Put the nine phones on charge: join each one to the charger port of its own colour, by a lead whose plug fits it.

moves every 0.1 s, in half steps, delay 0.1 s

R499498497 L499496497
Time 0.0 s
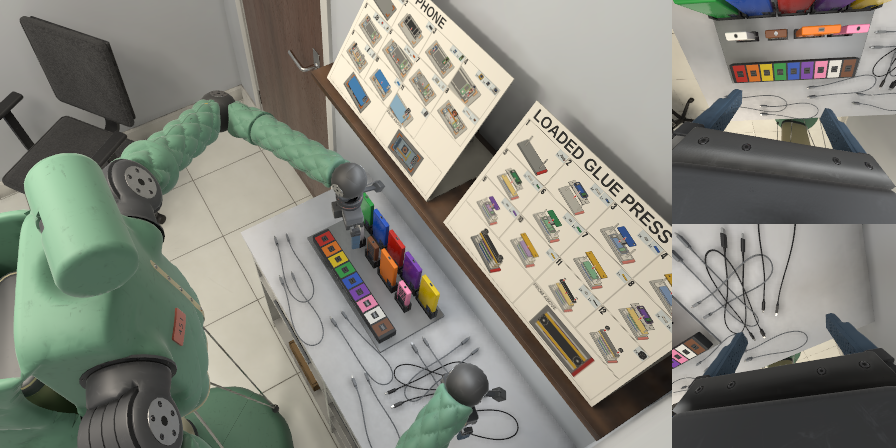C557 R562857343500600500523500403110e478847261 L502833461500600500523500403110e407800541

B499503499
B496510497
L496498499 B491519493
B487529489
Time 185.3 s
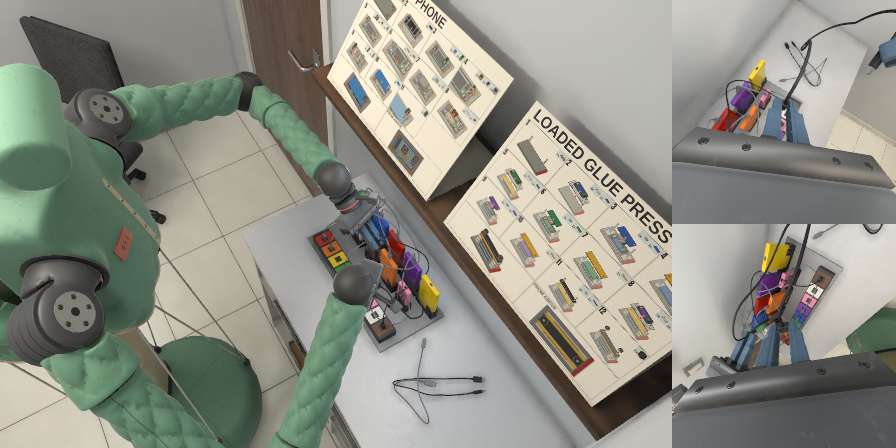C557 R517817410527587542471549418015e448822286 L520824445552573455436498423008e421807572

R484614526468466460500e487514501 L478498635503470499500
R483620521470466461500e485516501 L474520631503468499500
R485620518473468464500e480520501 L475546617501470498500
R484624513474468467500e474522501 L475574600501472498500
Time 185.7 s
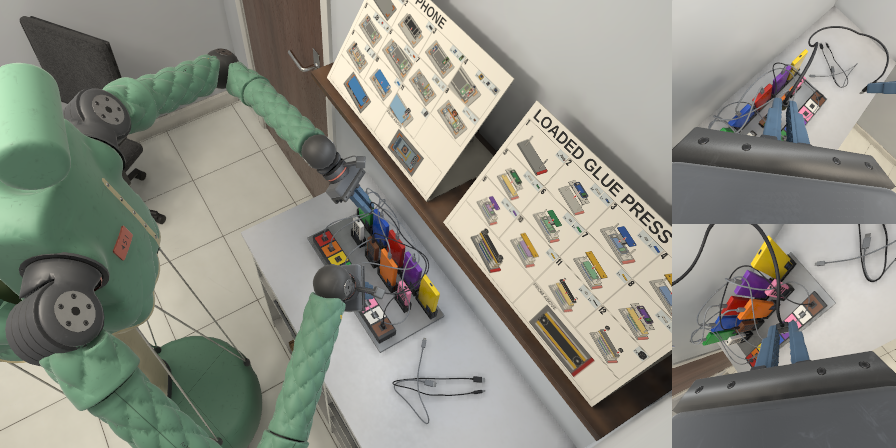C557 R514841416543585530504532405015e444825286 L515824474561573468455499411008e402799587

R484626509477468470500e471522498 L480602574501478498500
R485628505481468471500e470522495 L485620550501482498500
R489626502485468473500e471520493 L490624526500488500500
R493622502488468474500e473520498 L493624512
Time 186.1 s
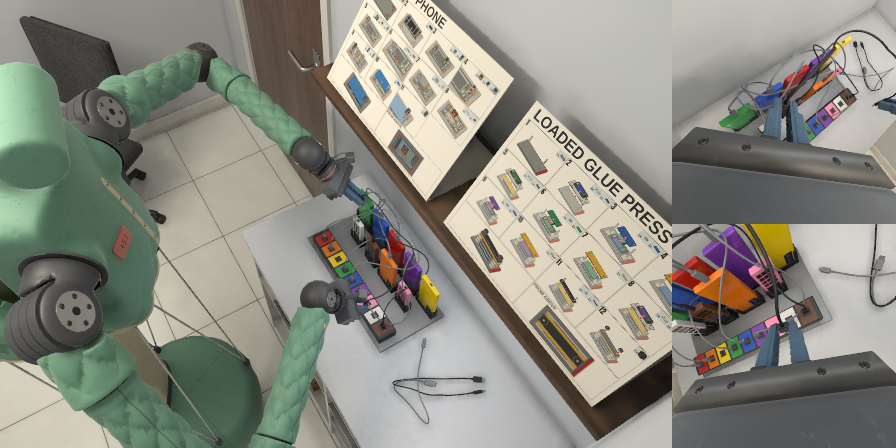C557 R511867419555579528531512406015e438830285 L511843490566572479470500405008e387800592

R517586511493476480500e495514513 L497596503
R541546522496484488500 L496566499500498500500
R546518526 L498538499
R533506519 L498522499
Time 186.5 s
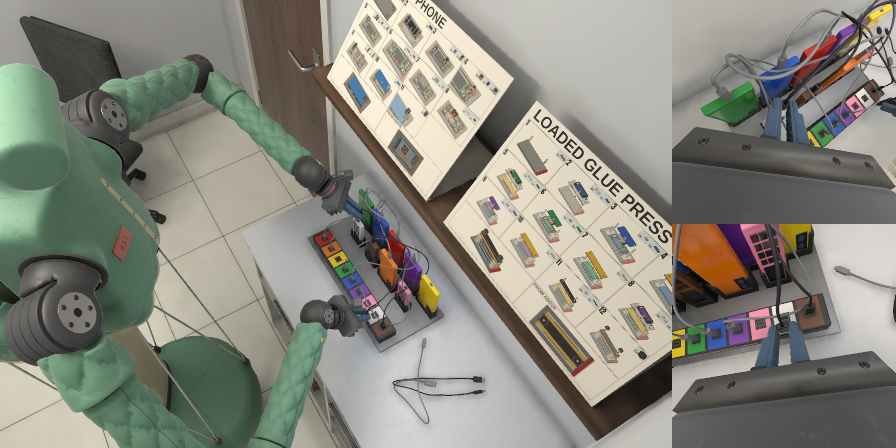C557 R514887422561572534548500413015e436833286 L511864492567572481473499404008e383808589

R518498509 L499504497
R506496502
hold
hold
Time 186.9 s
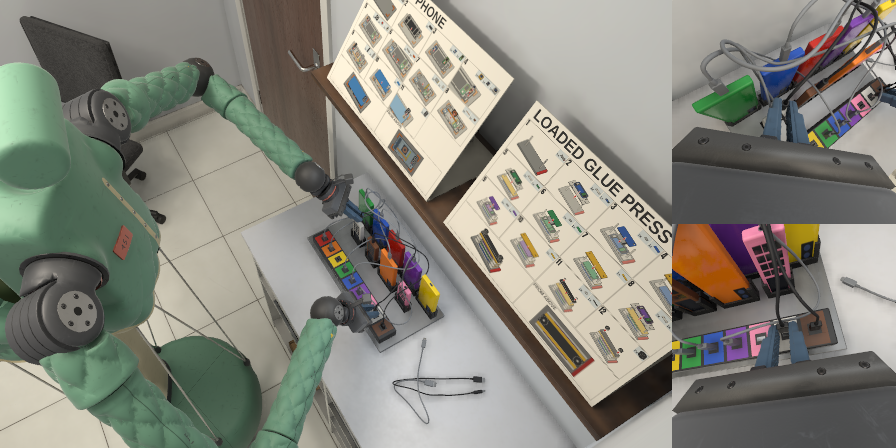C557 R519888425561572534549500413015e438833290 L511868492567572481473499404008e382809588

hold
hold
hold
hold
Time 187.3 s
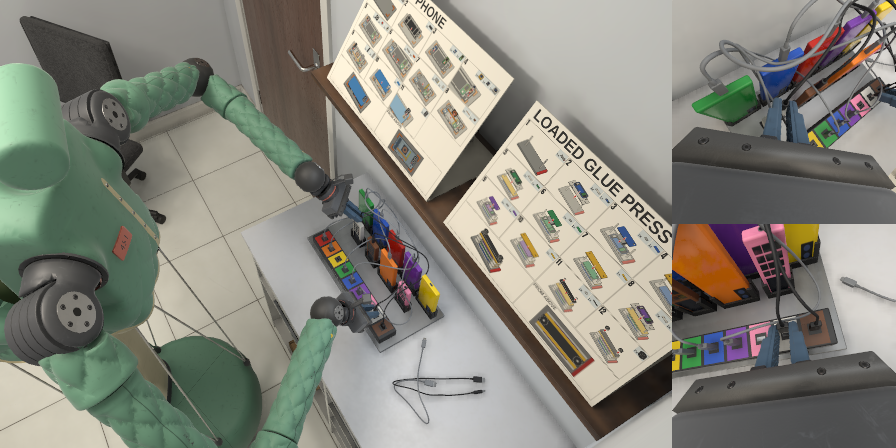C557 R519888425561572534549500413015e438833290 L511868492567572481473499404008e382809588

R500498496 L497496497
R498498493 L498496493
R498498493
hold
L498498499
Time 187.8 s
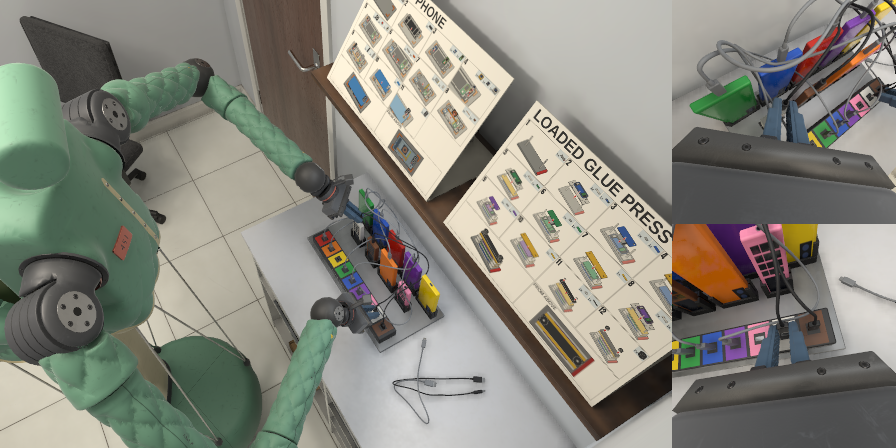C557 R519888424561572534549500413015e438833289 L511867492567572481473499404008e383810587

hold
L498498499501500498500
R496498500501500496500 L496500499
R494498500502498494500 L494502498503500497500
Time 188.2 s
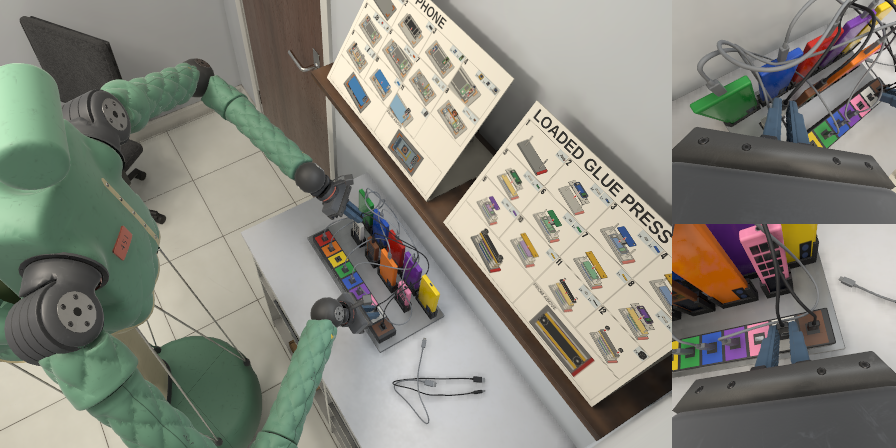C557 R520888424561572534549500413015e438833289 L511868492567572481473500404008e383810587

R494500500 L493502502
L491498507
R498500499 L489496511
L489496511
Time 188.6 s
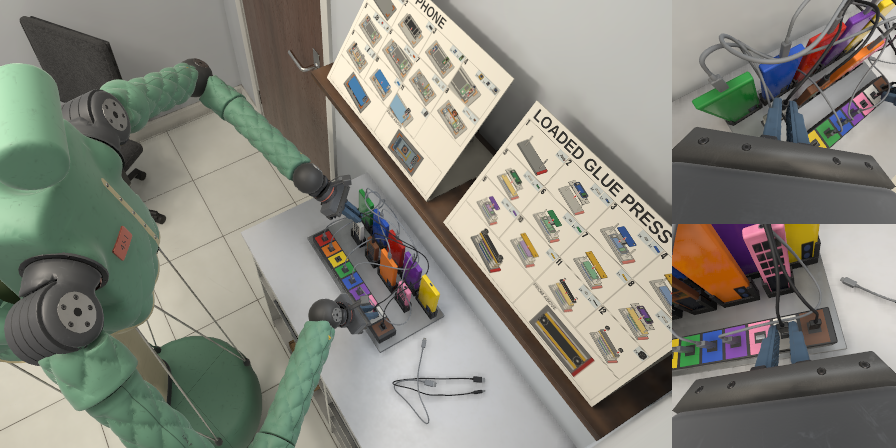C557 R519888424562570535550499413015e437834289 L510868493568571482473501404008e381810588

R499502497 L493498506
hold
R499502497 L498498499
R499504497 L499500497
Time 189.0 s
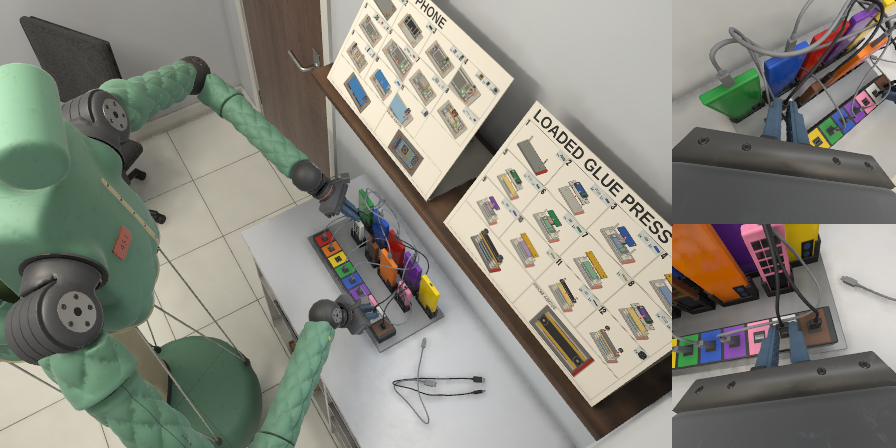C557 R519889424562570535550499413015e437834289 L509869494568571482473501404008e380808589

R498506499 L499504497
R498504499 L498506499
R498504499 L498504499
hold
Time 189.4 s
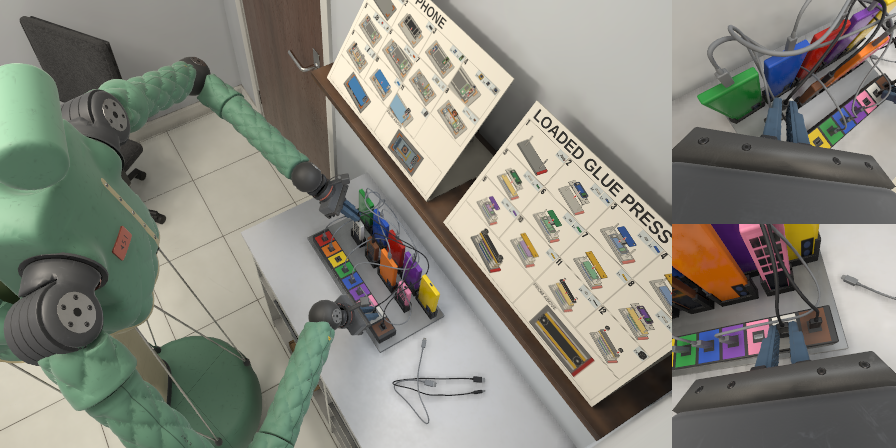C557 R519890424562570535550499413015e436835289 L509869494568571482473501404008e380809589

hold
hold
R501512498499500502500 L499512497501500503500
R502520501499500504500 L501520498
R504526501498500506500e515498516 L501526498502500505500
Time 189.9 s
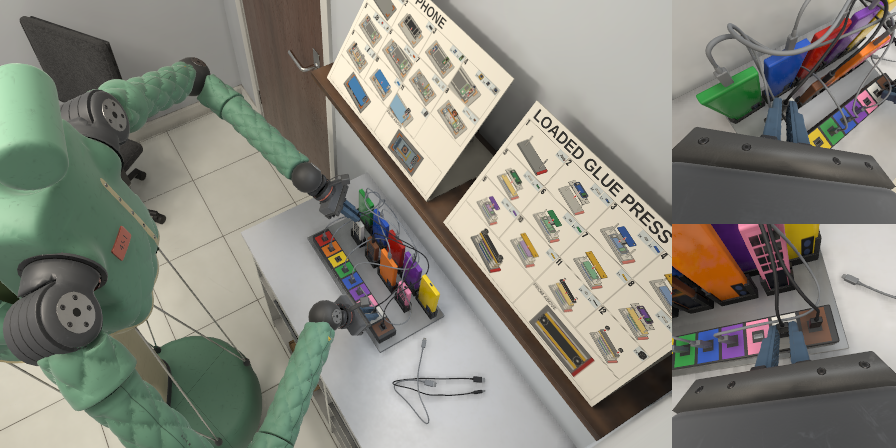C557 R519891424562570535550499413015e436835290 L509870494568571482473501404008e380809588

R504530501495500507500 L503530497502500507500
R504528500 L505524498502500507500
hold
hold
